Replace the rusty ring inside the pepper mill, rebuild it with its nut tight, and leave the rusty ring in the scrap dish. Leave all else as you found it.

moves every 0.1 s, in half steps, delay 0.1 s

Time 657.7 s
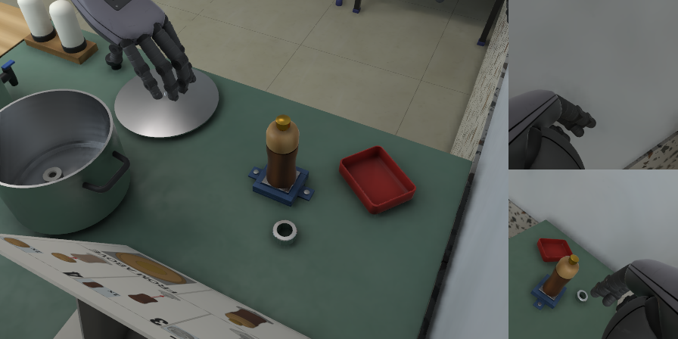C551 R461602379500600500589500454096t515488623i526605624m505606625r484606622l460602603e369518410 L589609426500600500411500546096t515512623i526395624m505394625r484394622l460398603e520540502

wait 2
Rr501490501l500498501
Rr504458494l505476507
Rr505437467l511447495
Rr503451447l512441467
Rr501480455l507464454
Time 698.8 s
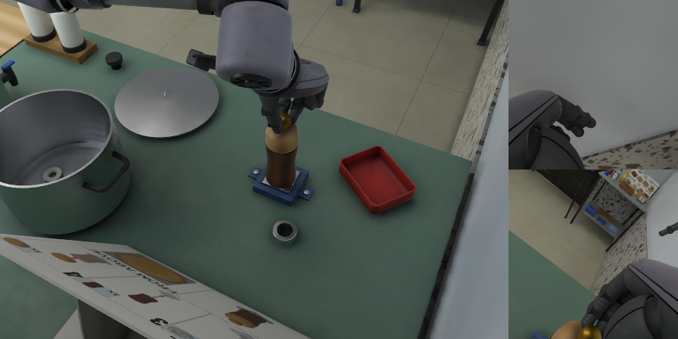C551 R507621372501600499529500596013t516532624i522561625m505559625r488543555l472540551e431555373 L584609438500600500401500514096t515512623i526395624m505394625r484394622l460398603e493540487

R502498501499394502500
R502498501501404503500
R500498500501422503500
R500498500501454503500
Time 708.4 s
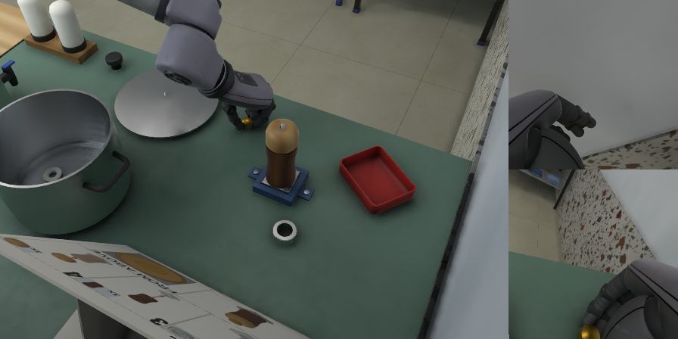C551 R493656407500600500588500547018t516530625i522564626m505562625r488543556l472540550e410561413 L584609438500600500401500514096t515512623i526395624m505394625r484394622l460398603e493540487

R500498500t500498500i500503500m500503500
R500486500t500493500i501507500m500507500r500499503l500499503
R500474500t500491500i501509500m500510500r500498506l500499504
R500460496t500490500i501509500m500511500r500497507l500499504
R505450489t499490500i501509500m500511500r500499506l500499505
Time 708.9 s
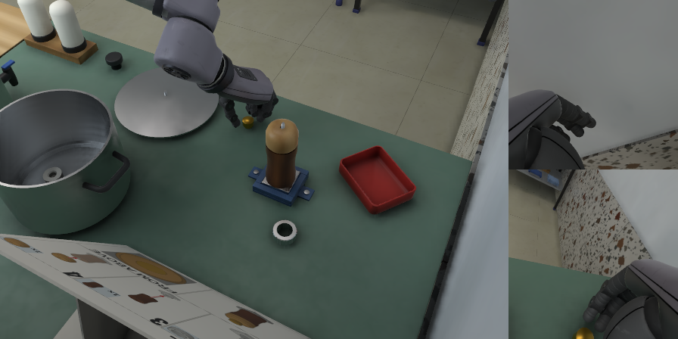C551 R493651407500600500588500547037t516521625i523573626m505572625r489540561l473539554e408560414 L584609438500600500401500514096t515512623i526395624m505394625r484394622l460398603e493540487

R514440471t499489500i501510500m500511500r500500504l500499504
R523434451t500489500i501510500m500511500l500499504
R527430437t500490500i501509500m500510500
R530428429t500494500m500506500r500500501
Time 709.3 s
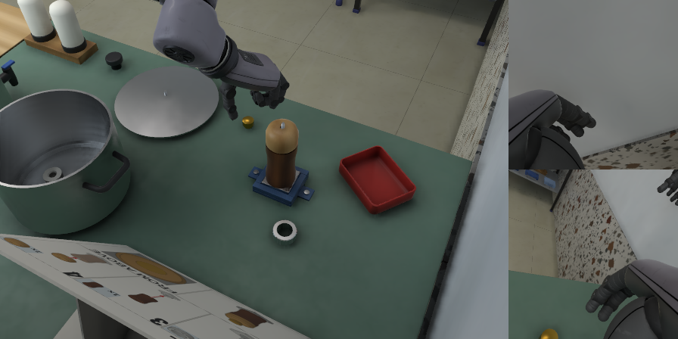C551 R497638398500600500588500547063t515507625i524586626m505586625r489540565l473538559e405560406 L584609438500600500401500514096t515512623i526395624m505394625r484394622l460398603e493540487

R531432427
R534436427
R535440425
R531448427
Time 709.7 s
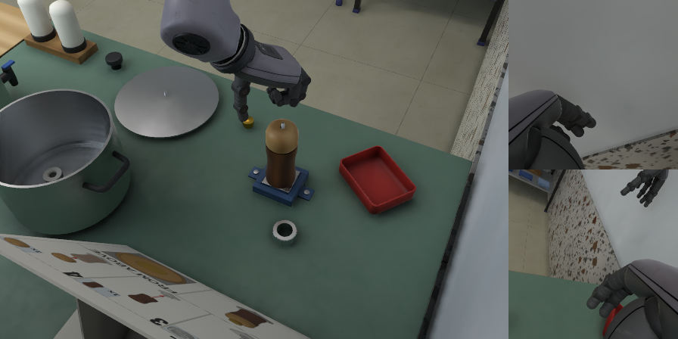C551 R503624382500600500588500547069t515505625i524588626m505588625r489540566l473538560e407558388 L584609438500600500401500514096t515512623i526395624m505394625r484394622l460398603e493540487

R525468440
R516490458
R510520480
R503542495
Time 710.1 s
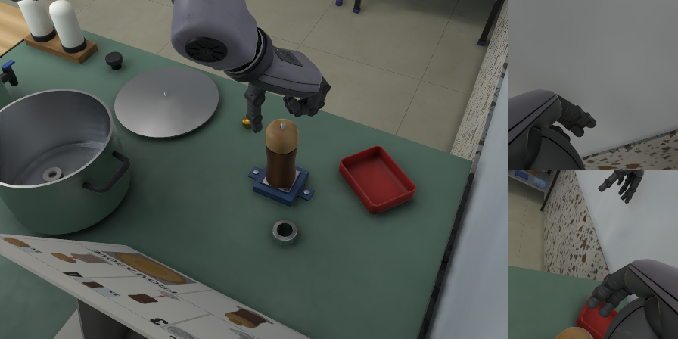C551 R508621373500600500588500547069t515505625i524588626m505588625r489540566l473538560e411556379 L584609438500600500401500514096t515512623i526395624m505394625r484394622l460398603e493540487

R501546503
R499536502
R498518499
R500506500
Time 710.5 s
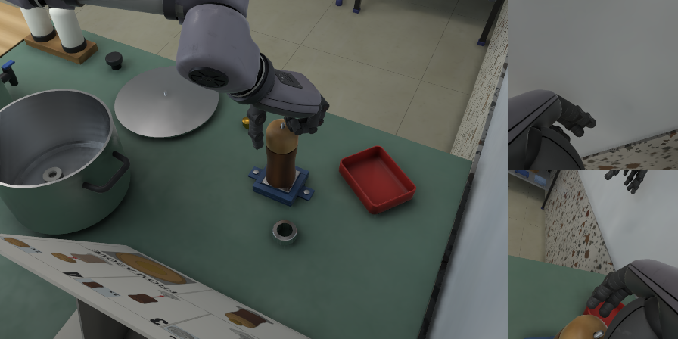C551 R507629373500600500588500547069t515505625i524588626m505588625r489540566l473538560e413557381 L584609438500600500401500514096t515512623i526395624m505394625r484394622l460398603e493540487

hold
hold
Rt500501500m500498500
Rt500504500i500497500m500495500
Rm500495500
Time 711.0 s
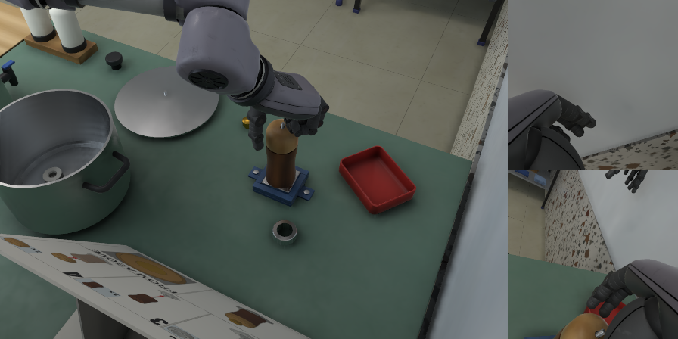C551 R508629373500600500588500547066t515506625i524587626m505586625r489540566l473538560e413557382 L584609438500600500401500514096t515512623i526395624m505394625r484394622l460398603e493540487

Rt500504500i500497500m500495500
Rt500504500i500496500m500495500
R498500499m500495500
Rt500504500i500496500m500495500
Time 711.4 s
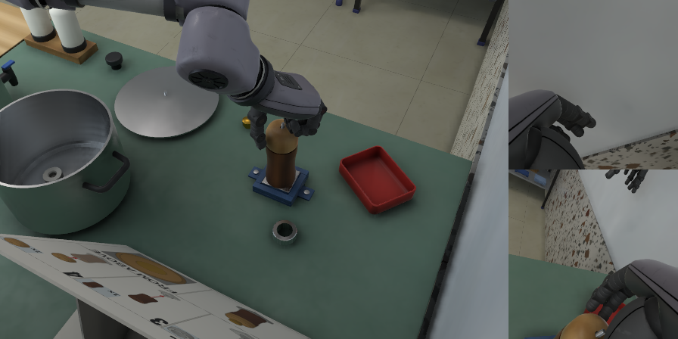C551 R507629373500600500588500547056t515511625i524583626m505580625r489540566l473538560e413557381 L584609438500600500401500514096t515512623i526395624m505394625r484394622l460398603e493540487

Rt500504500i500496500m500495500
Rt500504500i500495500m500495500
Rt500504500i500495500m500495500
Rt500504500i499494500m500498500
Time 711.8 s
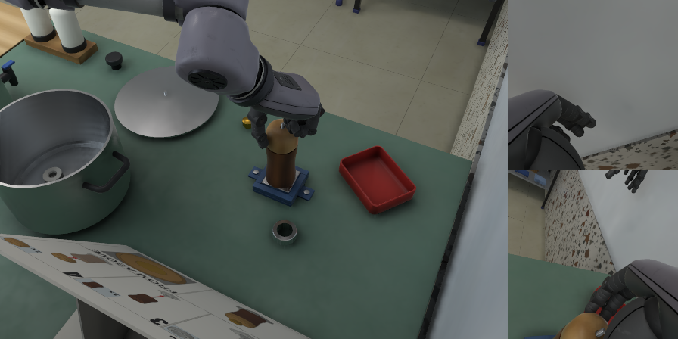C551 R507629373500600500588500547046t515514625i523577626m505575625r489540566l473538560e413557381 L584609438500600500401500514096t515512623i526395624m505394625r484394622l460398603e493540487

Rt500499500i499494500m500501500
Rt500501500i500498500m500499500
Rt501508499i500496499m500495499r500500499l500500499
Rt501516498i500494498m500492498r500500497l500500497
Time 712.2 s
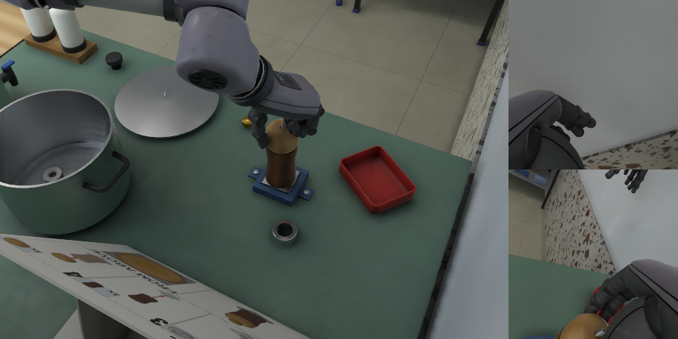C551 R507629373500600500588500547045t515514625i523574626m505574626r489540566l473538559e413557381 L584609438500600500401500514096t515512623i526395624m505394625r484394622l460398603e493540487

R499498502t501519496i499491498m500491497
R499486502t501518497r500500497l500500498
R500472500t502519497i499490499m500491498r500500497l500500498
R500456500t502518497l500500498
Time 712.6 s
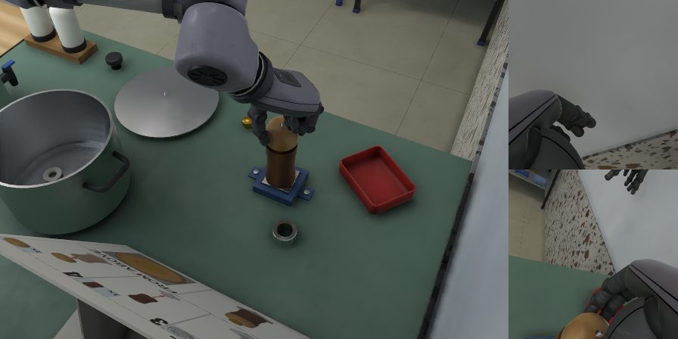C551 R507626373500600500588500547043t514516624i523574625m505573625r489540562l473538556e412557381 L584609438500600500401500514096t515512623i526395624m505394625r484394622l460398603e493540487

R500446500i499490498r500500497l500500498
R500448504
R502460515m500491497r500501497l500501498
R506482544
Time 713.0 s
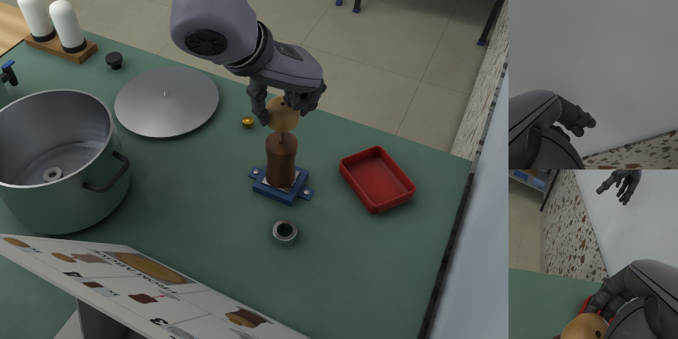C551 R507615374500600500588500547042t514516624i523574625m505573625r488541558l473538554e409555378 L584609438500600500401500514096t515512623i526395624m505394625r484394622l460398603e493540487

R509508572
R513538586r500501498l500501498
R511562580
R509580565
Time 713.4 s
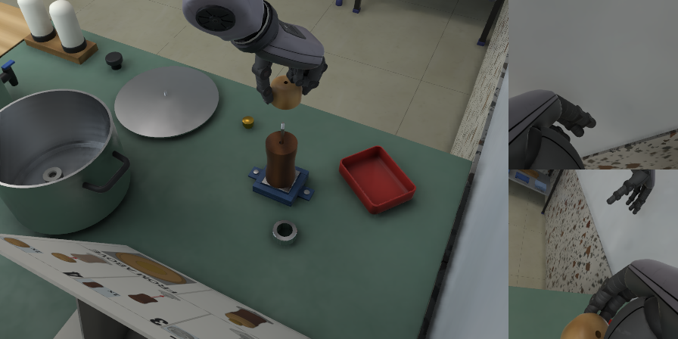C551 R510622390500600500588500547042t515516624i523574625m505573625r488542556l472539551e413561398 L584609438500600500401500514096t515512623i526395624m505394625r484394622l460398603e493540487

R506592551
R505600534
R503600521
R501590510
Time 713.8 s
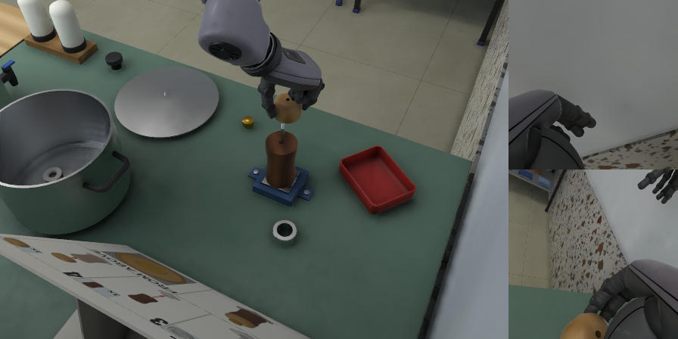C551 R511643398500600500588500547042t515516624i523574625m505573625r488542556l472539551e421562407 L584609438500600500401500514096t515512623i526395624m505394625r484394622l460398603e493540487

R500570504
R500548500
R500528500
R498512499
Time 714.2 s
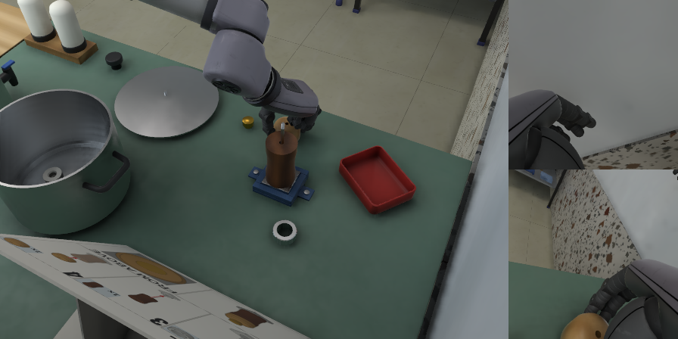C551 R511655399500600500588500547042t515516624i523574625m505573625r488542556l472539551e426563406 L584609438500600500401500514096t515512623i526395624m505394625r484394622l460398603e493540487

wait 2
Rt501509499i500495499m500496499
Rt500501500i500499500m500499500
Rt500499500i500501500m500501500
R500498500
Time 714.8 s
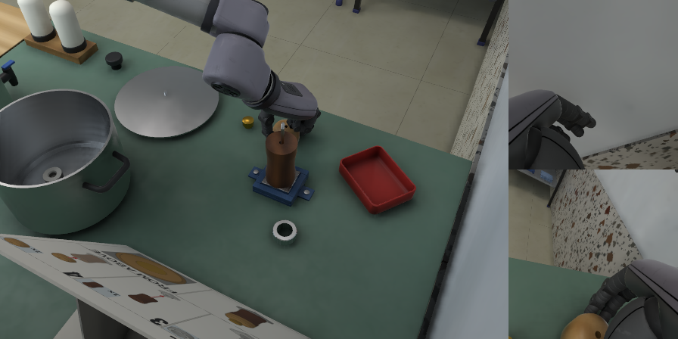C551 R511655399500600500588500547045t514514624i523574626m505574625r488542556l472539551e426563406 L584609438500600500401500514096t515512623i526395624m505394625r484394622l460398603e493540487

R500486500t501500500i500501500m500501500
R500472500t500499500i500501500m500501500
R500454500t500496500i501505500m500505500r500500501
R500440496t500493500i501509500m500510500r500499505l500499504
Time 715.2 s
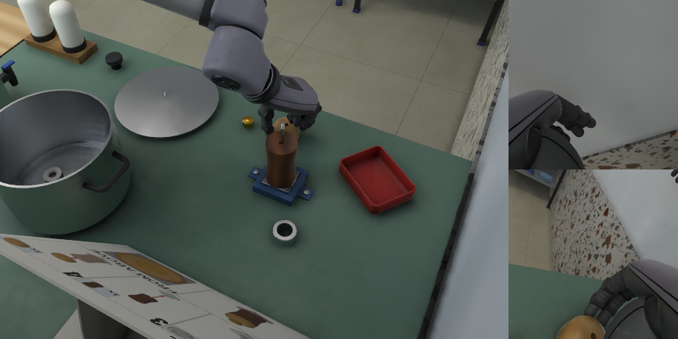C551 R511649399500600500588500547049t515512624i523577626m505576626r488542556l472539551e423563407 L584609438500600500401500514096t515512623i526395624m505394625r484394622l460398603e493540487

R498430477t500491500i501511500m500512500r500498506l501498505
R494424456t500494500i501508500r500498506l500498505
R491422438t500498500r500499505l500499504
R493424432r500500504l500500503
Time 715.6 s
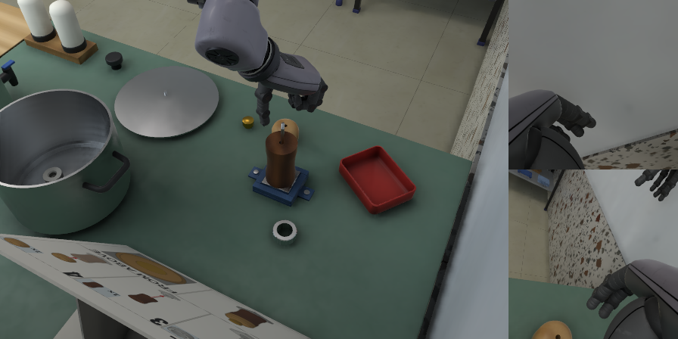C551 R510633391500600500588500547068t515504625i524588626m505588626r489540563l473537557e416562400 L584609438500600500401500514096t515512623i526395624m505394625r484394622l460398603e493540487

R493428425m500501500
R493434425
R491456435l500500501
R495482455
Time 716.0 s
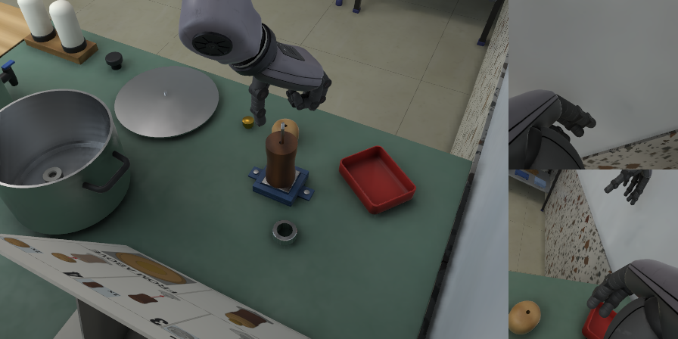C551 R508620376500600500588500547069t515505625i524588626m505589625r489540566l473537559e411557382 L584609438500600500401500514096t515512623i526395624m505394625r484394622l460398603e493540487

R499514476
R499542490
R499560502
R499562502
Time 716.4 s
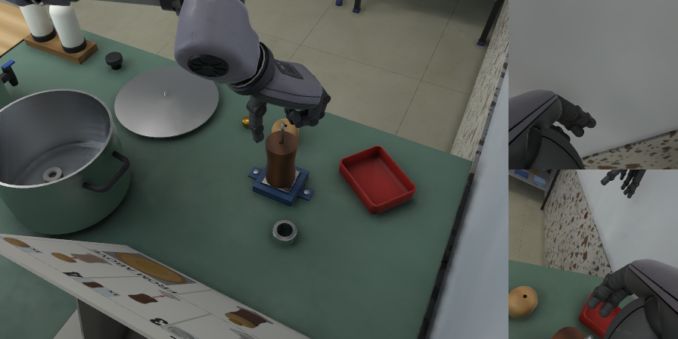C551 R508627373500600500588500547069t515505625i524588626m505589625r489540566l473537560e413557381 L584609438500600500401500514096t515512623i526395624m505394625r484394622l460398603e493540487

R500554500
R500538500
R500522500
hold
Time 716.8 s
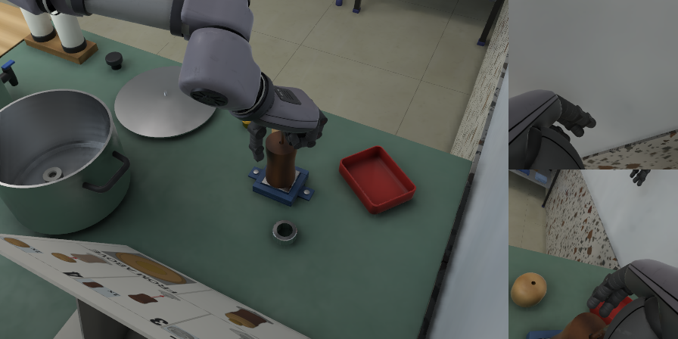C551 R507636373500600500588500547069t515505625i524588626m505589625r489540566l473537560e416558383 L584609438500600500401500514096t515512623i526395624m505394625r484394622l460398603e493540487

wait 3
Rt500501500i500499500m500498500
Rt500504500i500496500m500495500
Rm500495500
Rt500504500i500496500m500495500
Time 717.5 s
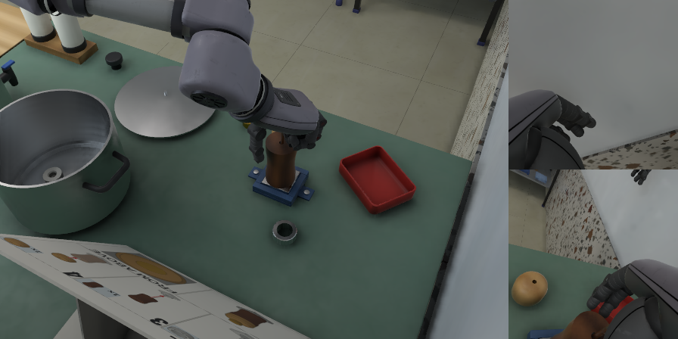C551 R508636373500600500588500547063t515507625i524586626m505585626r489540566l473537560e416558384 L584609438500600500401500514096t515512623i526395624m505394625r484394622l460398603e493540487

Rt500504500i500496500m500495500
Rt500504500i500496500m500495500
Rt500504500i500495500m500495500
Rt500504500i500495500m500495500
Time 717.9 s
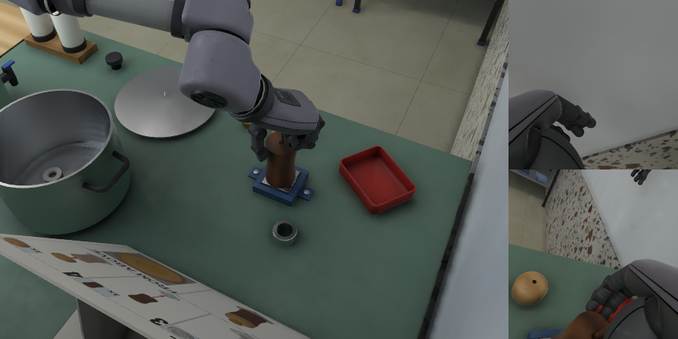C551 R508636373500600500588500547053t515512625i524581626m505579626r489540566l473537560e416558384 L584609438500600500401500514096t515512623i526395624m505394625r484394622l460398603e493540487

Rt500504500i500495500m500494500
Rt500504500i499495500m500494500
Rt500499500i499494500m500498500
Ri500497500m500500499
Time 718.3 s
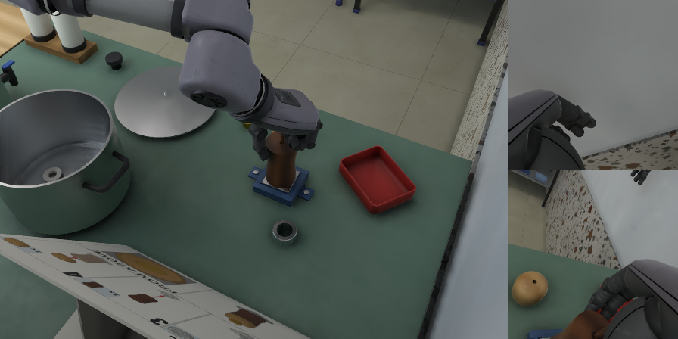C551 R508636373500600500588500547045t515514625i523575626m505574626r489540566l473537560e416558384 L584609438500600500401500514096t515512623i526395624m505394625r484394622l460398603e493540487

R498500499t501508499i500498499m500496498l500500499
Rt501516498i500496499m500493498r500500497l500500498
Rt501520497i499493499m500491498l500500497
R500498500i499492499r500500497
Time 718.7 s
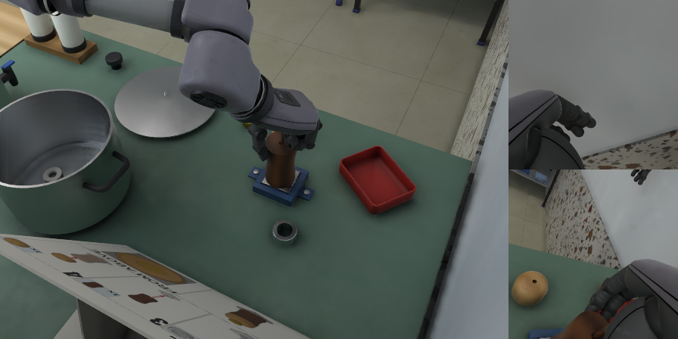C551 R507636373500600500588500547043t515515624i523574625m505573625r489540564l473537558e416558383 L584609438500600500401500514096t515512623i526395624m505394625r484394622l460398603e493540487

R500486500i499490498m500490497r500500497l500500498
R500470500t502518497l500500498
R500456500r500500497l500500498
R500446500
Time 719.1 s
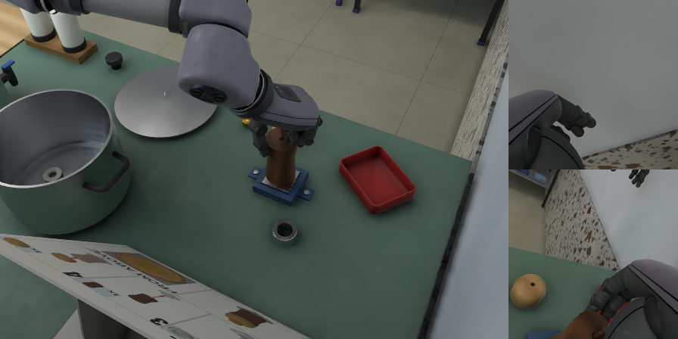C551 R507632373500600500588500547042t514516624i523573625m505573625r489540561l473537555e414557382 L584609438500600500401500514096t515512623i526395624m505394625r484394622l460398603e493540487

R500432500r500501497l500501498
R500418500
R500404500
R500402500m500490498r500501499l500501498
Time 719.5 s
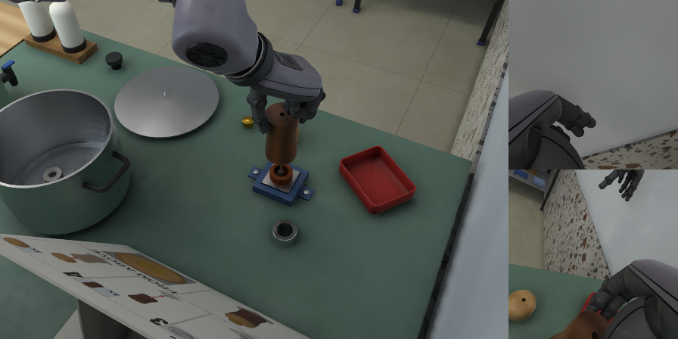C551 R507616373500600500588500547042t515516624i523573625m505573625r488541557l473538553e409554376 L584609438500600500401500514096t515512623i526395624m505394625r484394622l460398603e493540487

R494416501
R487438506
R466476517r500501499l500501499
R447510528
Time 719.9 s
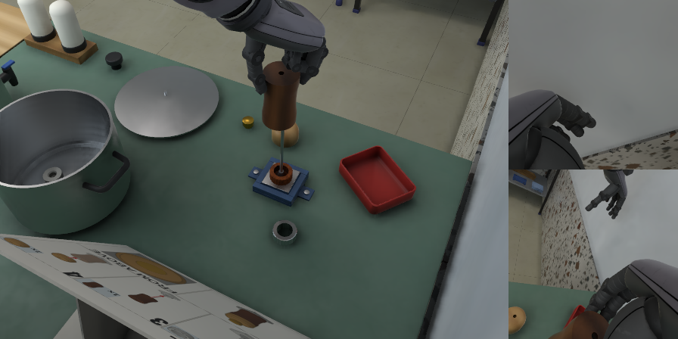C551 R506600374500600499588500547042t515516624i523573625m505572626r488542557l472539551e403549369 L584609438500600500401500514096t515512623i526395624m505394625r484394622l460398603e493540487

R434546534
R436568535
R440586531
R450592528
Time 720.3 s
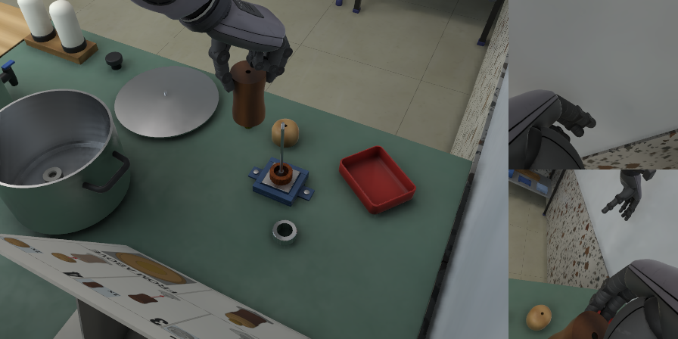C551 R492611381500600500588500547042t515515624i523573625m505572626r488543556l472540551e392549380 L584609438500600500401500514096t515512623i526395624m505394625r484394622l460398603e493540487

R461596521
R472598515
R486588508
R494574501
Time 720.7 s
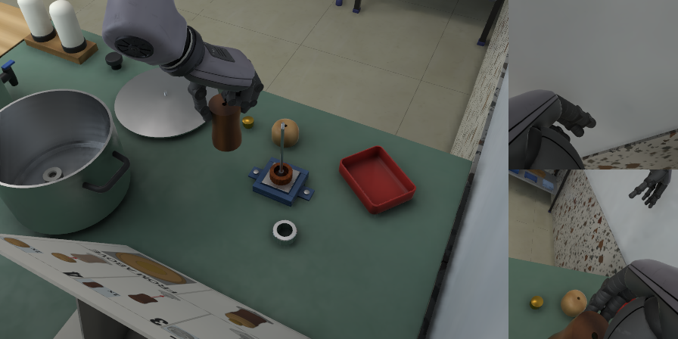C551 R484631385500600500588500547042t515515624i523573625m505572626r488543556l472540551e392553390 L584609438500600500401500514096t515512623i526395624m505394625r484394622l460398603e493540487

R500550500
R500528500
R500512500
hold
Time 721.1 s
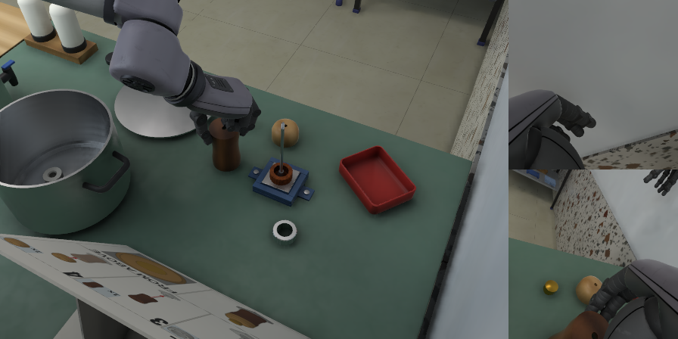C551 R484641385500600500588500547042t515515624i523573625m505572626r488543556l472540551e396555392 L584609438500600500401500514096t515512623i526395624m505394625r484394622l460398603e493540487

hold
Rt501514498i500494499m500493498
Rt500505500i500498500m500497500
Rt500499500i500501500m500501500
R500498500
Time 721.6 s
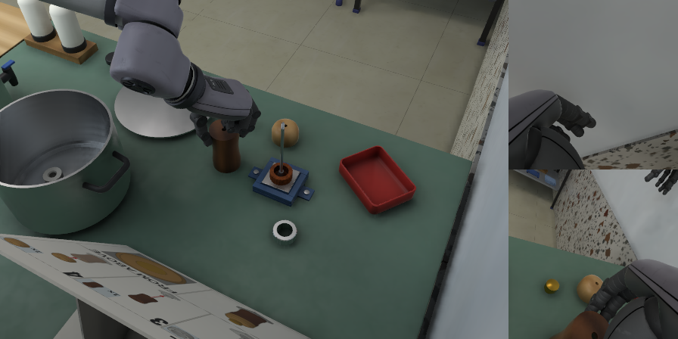C551 R484641385500600500588500547044t515514625i523574626m505573626r488543556l472540551e396555392 L584609438500600500401500514096t515512623i526395624m505394625r484394622l460398603e493540487

R500488500i500501500m500501500
R500474500t500499500i500501500m500501500
R501458498503504502500t500497500i500503500m500503500
R506448494508508503500t500494500i501507500m500508500r500499503l500499502
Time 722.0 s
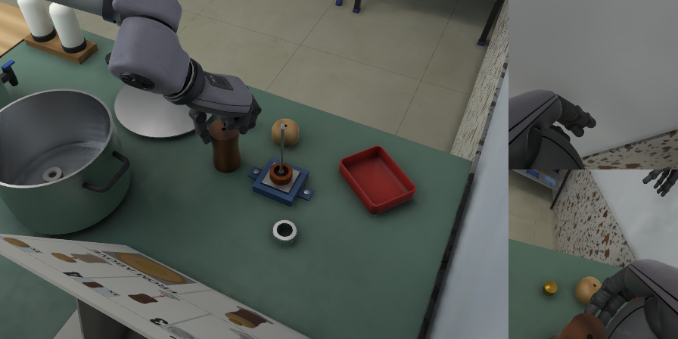C551 R484637385500600500588500547047t515513625i523576626m505575626r488543556l472540551e393553391 L584609438500600500401500514096t515512623i526395624m505394625r484394622l460398603e493540487

R517446487513516506500t500492500i501510500m500511500r500499505l501498505
R529450480517524506500t500491500i501511500m500512500r500499505l501498506
R538454477522528507500i501508500m500509500r500499505l500499505
R539456475522528507500t500497500r500499505l500500504
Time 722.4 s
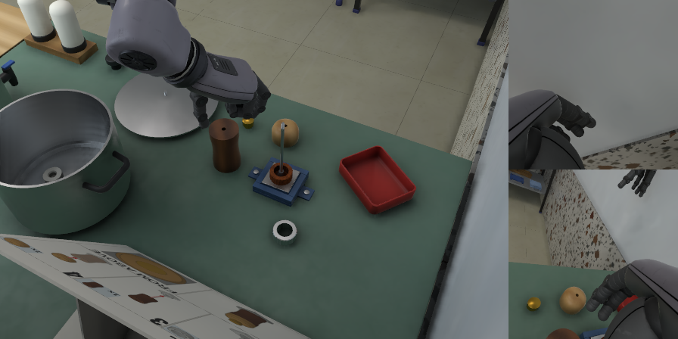C551 R489626382497599511594499534069t515504625i524588626m505588626r488542561l473538556e394551382 L584609438500600500401500514096t515512623i526395624m505394625r484394622l460398603e493540487

R540462473521526508500t501500500r500499504
R543464473521528508500t500501500
R547466470522528507500t500501500
R547472470522528507500
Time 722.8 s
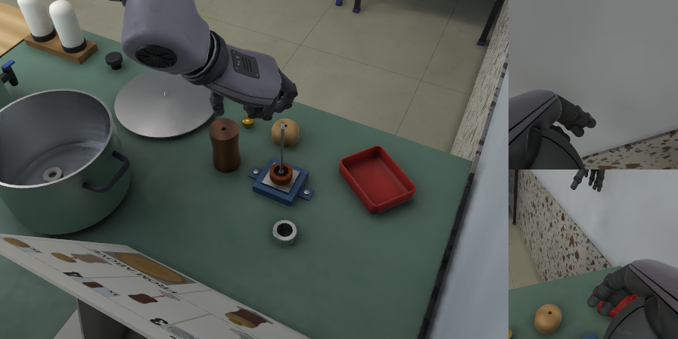C551 R497618377495596527599501514073t515503625i524590626m505591626r489540566l473538559e400550372 L584609438500600500401500514096t515512623i526395624m505394625r484394622l460398603e493540487

R547482470519526507500
R544492471519524507500
R532508480516520505500
R515518488511516505500
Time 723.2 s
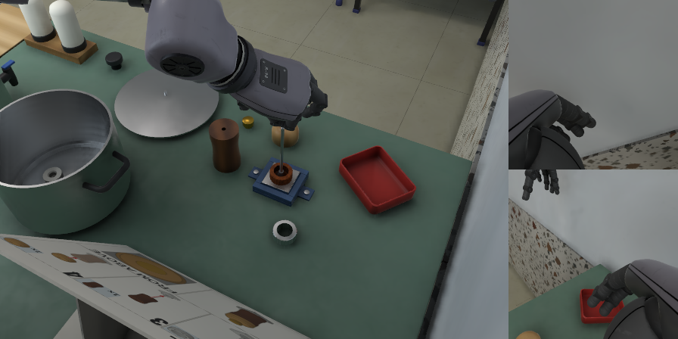C551 R507614372497591542600505496073t515503625i524590626m505591626r489540566l473538559e407550368 L584609438500600500401500514096t515512623i526395624m505394625r484394622l460398603e493540487

R504516498
hold
hold
R499500502
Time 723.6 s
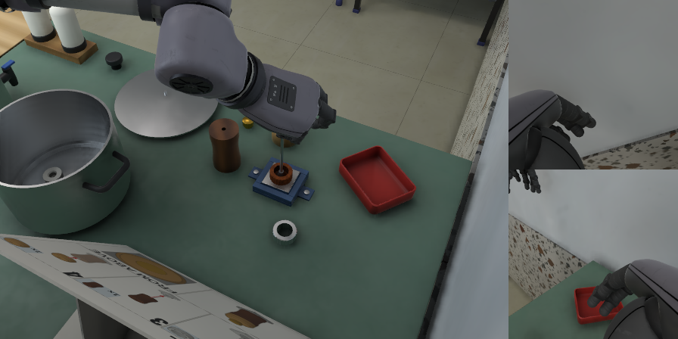C551 R508617371498589545599507491073t515503625i524590626m505591626r489540566l473538559e409551369 L584609438500600500401500514096t515512623i526395624m505394625r484394622l460398603e493540487

Rm500500499
Rt500498500i500503500m500495498
Rt500494500i501507500m500477491
Rt500489500i501511500m500462474
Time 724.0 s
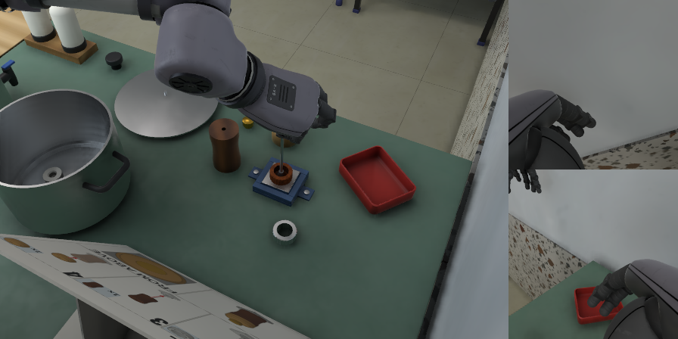C551 R508617371498589545599507491073t515502625i525592626m505587624r489540566l473538559e408551369 L584609438500600500401500514096t515512623i526395624m505394625r484394622l460398603e493540487

Rt500488499i501511499m500463460
Rm500479462
Rt500496499
Rm500498491
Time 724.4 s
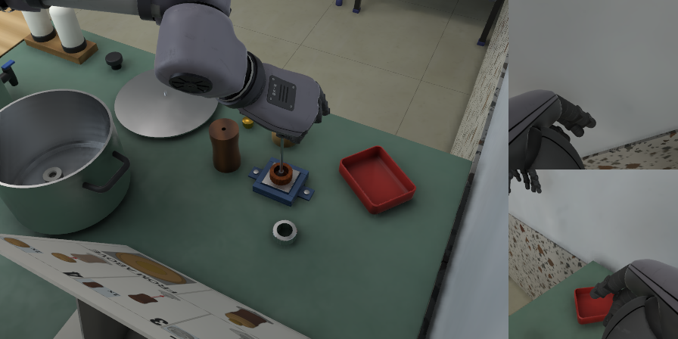C551 R508617371498589545599507491070t515489623i526604625m505545580r489540566l473538559e408551369 L584609438500600500401500514096t515512623i526395624m505394625r484394622l460398603e493540487

Rm500499497
R500502500t501501501i500498501
R500516500t500505501i499495501
R500534500501500498500t500508502i499492501
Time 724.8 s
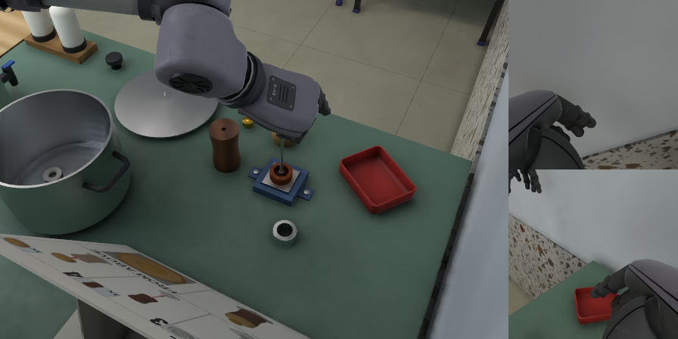C551 R508617371498589545599507491070t515488623i526603625m505543575r489540566l473538559e409551370 L584609438500600500401500514096t515512623i526395624m505394625r484394622l460398603e493540487

R500558500t500510501i499491500
R498578499t500511501i499491500
R499592502t500508500i499491500
R500592500i499490500
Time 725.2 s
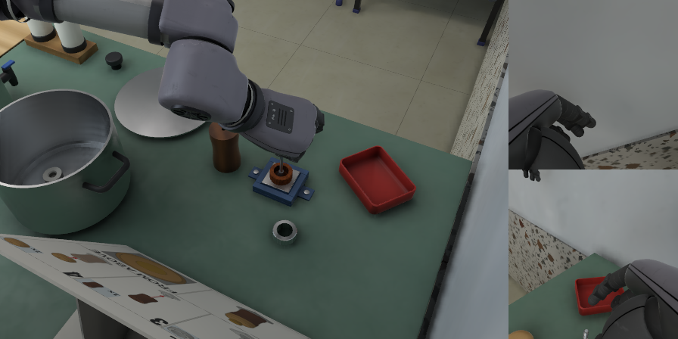C551 R508631371498589546599506491050t515502626i524591626m505543575r489540566l473538559e415555375 L584609438500600500401500514096t515512623i526395624m505394625r484394622l460398603e493540487

R500586500t500502498i499490499
R500578500t500505499i499490499
R500558500t500509500i500496500
R501536498t500510500i500497500
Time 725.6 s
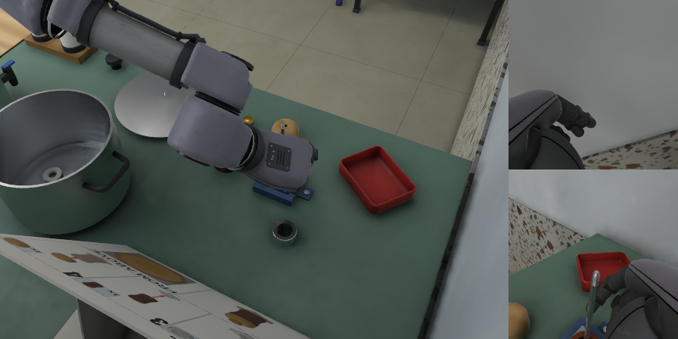C551 R508649371498589546599506491039t515507624i523578625m505543575r489540566l473538559e426558379 L584609438500600500401500514096t515512623i526395624m505394625r484394622l460398603e493540487

R499516497t500502500i500497500m500500499
Rt500505500i499491499m500500498r500500499l500500499
R500500500t500499500i500500501m500501500r500500501l500499500
Rt500503500i500503501m500500501r500500501
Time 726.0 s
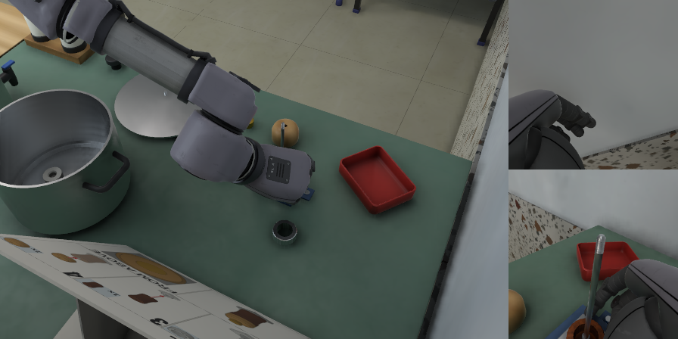C551 R508652371498589546599506491029t515514624i523572625m505543573r489540565l473538559e428558379 L584609438500600500401500514096t515512623i526395624m505394625r484394622l460398603e493540487

Rt500502500m500500501l500500501
hold
Rt500502500i500494500
Rt500505500
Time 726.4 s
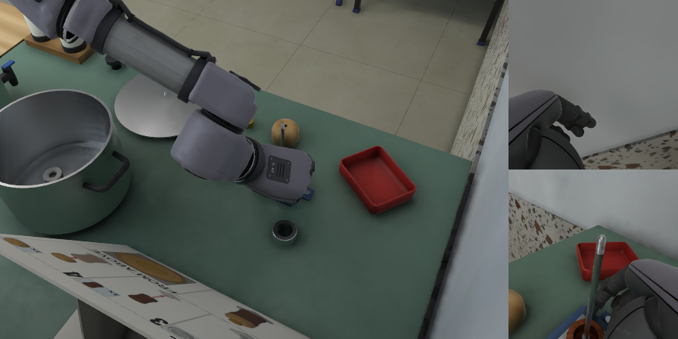C551 R508652371498589545599506491028t515516624i523575626m505544574r489540566l473538560e428558379 L584609438500600500401500514096t515512623i526395624m505394625r484394622l460398603e493540487

Rt500505500i500493500
Rt500505500i500498500
Rt500500499i500497499
Rt500505499i499492498m500500499r500500499l500500499
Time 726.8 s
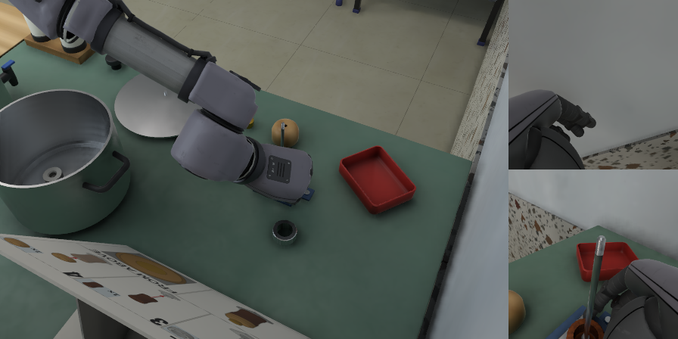C551 R508652371498589545599506491023t515519624i523571626m505544574r489540566l473538560e428558379 L584609438500600500401500514096t515512623i526395624m505394625r484394622l460398603e493540487

Rt500507499i499490498m500500497r500500497l500500498
Rt500508499i499491498l500500497
Rt501510499i499491498m500500497r500500497
Rt501511498i499490497m500500497r500500497l500500498
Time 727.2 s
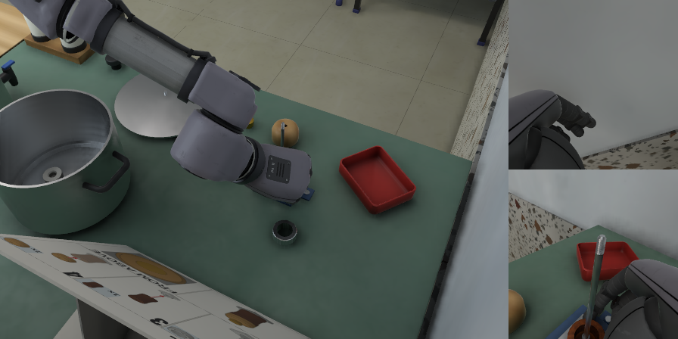C551 R508652371498589545599506491020t515520624i522568625m505544571r489540563l473538557e428558379 L584609438500600500401500514096t515512623i526395624m505394625r484394622l460398603e493540487

R500492500t502513498i499488497m500500497r500500497l500500498
R500480500t502514498i499487497m500500497r500500497l500500498
R500458500t502515497i499486496m500500497r500501497l500500498
R500432500t503516497i499485496m500500497l500501498
